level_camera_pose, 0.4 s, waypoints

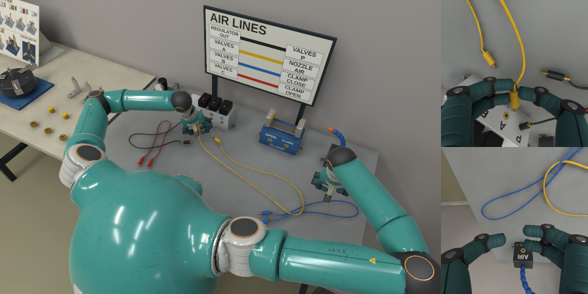R 379 813 511, 24 94 23, -87 11 48, 22, tips 0 -20 129, 12 19 131, -12 19 131. L -66 887 829, 23 93 28, -95 28 -17, 5, tips 0 13 128, 12 -9 129, -12 -11 130. Base. Camera 943, 1 76 64, 100 -2 0
R595703378524594523413511548022t500500500i500500500m500500500 L484722457523593528405528483005t500500500i500500500m500500500 B500500500

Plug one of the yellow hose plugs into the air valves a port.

R595703378525594522413511548022 L479723465507597522403502524000t500484489i500513492m500514492
